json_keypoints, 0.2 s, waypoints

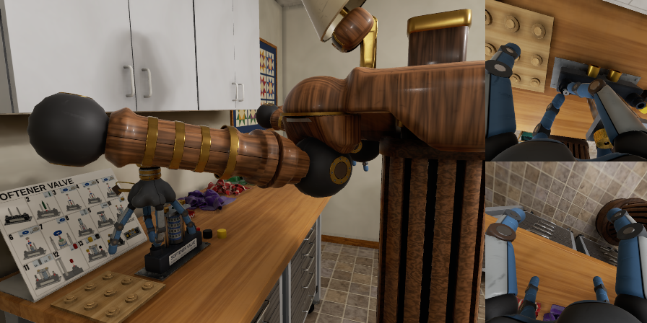R 248 -722 1133, 0 0 -100, 25 97 0, 195, tips 0 -110 179, 109 0 179, 0 109 179, -109 0 179. L 566 238 1052, 0 0 -100, 90 -44 0, 15, tips 0 17 178, 117 0 176, 0 -17 178, -116 0 177. Base. Camera -104 876 1411, 50 -85 -15, -87 -50 -3
{"right": {"points": [247.9, -722.7, 1252.8, 221.3, -826.9, 1132.7, 274.1, -618.1, 1133.0], "thumb": [0.0, -109.6, 178.9], "index": [109.4, 0.0, 179.0], "middle": [0.0, 109.4, 179.0], "ring": [-109.4, 0.0, 179.0]}, "left": {"points": [565.9, 238.7, 1172.1, 581.6, 230.8, 1052.1, 550.2, 246.1, 1052.1], "thumb": [0.0, 17.2, 178.2], "index": [116.6, 0.1, 175.9], "middle": [0.1, -17.3, 178.1], "ring": [-115.8, -0.1, 176.9]}, "base": [0.0, 0.0, 0.000]}

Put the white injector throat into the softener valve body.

{"right": {"points": [247.7, -722.3, 1253.0, 221.5, -827.0, 1133.1, 273.0, -617.8, 1132.9]}, "left": {"points": [564.8, 239.7, 1171.9, 583.2, 230.2, 1052.0, 547.0, 248.2, 1051.8], "thumb": [0.0, 20.0, 178.2], "index": [131.0, 0.1, 168.9], "middle": [0.1, -20.4, 178.1], "ring": [-130.4, -0.1, 168.8]}, "base": [0.0, -0.1, 0.000]}
